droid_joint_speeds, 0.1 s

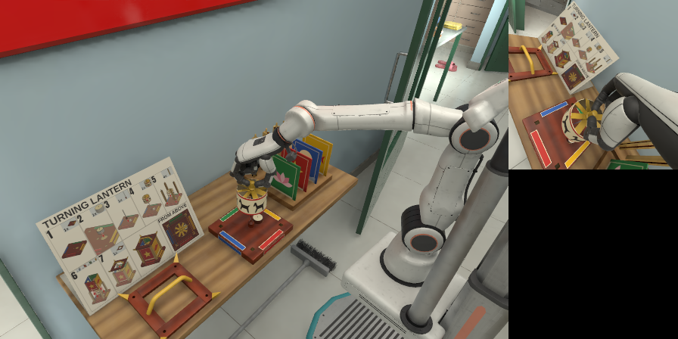R joints -31 -7 110 -7 46 -20, 503 308 206, 2 0 -100, 80 60 2, 4, tips 25 47 155, 26 81 157, 9 64 89, -14 60 80, -31 60 73. Torso joints 389. Base. Camera -145 899 948, 58 -54 -61, -66 -75 3

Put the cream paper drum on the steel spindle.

[0.00, 0.02, 0.11, 0.05, -0.15, 0.03, 1.00, 0.000, 0.000, 0.000, 0.000, 0.000, 0.000, 0.000, 0.000, 0.000, 0.000, 0.000, 0.000, 0.000, 0.000, 0.000, 0.000, 0.000, 0.000, 0.00]
